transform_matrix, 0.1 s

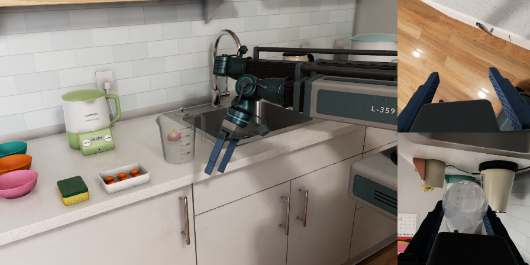R 792 -25 1086, 10 -94 -33, 99 10 0, 54. L 456 438 955, 6 46 -89, 48 -79 -38, 75. Camera -271 901 1386, 81 -46 -35, -51 -86 -4
right matrix: -0.032 0.995 0.097 0.792 0.332 0.102 -0.938 -0.025 -0.943 0.002 -0.333 1.086; gripper: 0.054
left matrix: 0.877 0.476 0.057 0.456 0.401 -0.794 0.457 0.438 0.263 -0.378 -0.888 0.955; gripper: 0.075

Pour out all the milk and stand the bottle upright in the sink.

right matrix: -0.032 0.995 0.097 0.792 0.329 0.102 -0.939 -0.026 -0.944 0.002 -0.331 1.086; gripper: 0.047
left matrix: 0.877 0.476 0.057 0.456 0.401 -0.794 0.456 0.438 0.263 -0.377 -0.888 0.955
